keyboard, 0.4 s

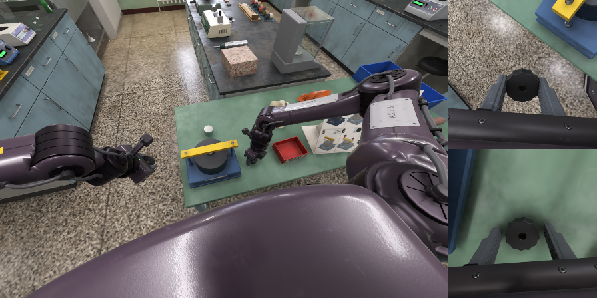R 148 679 346, 0 100 -1, 74 0 67, 60. L -270 476 231, -7 88 47, 68 39 -62, 42. Base. Head -20 59. Camera 695, 0 86 51, 100 0 0

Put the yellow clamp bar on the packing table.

R> a3 r64 q1 j1 L> x9
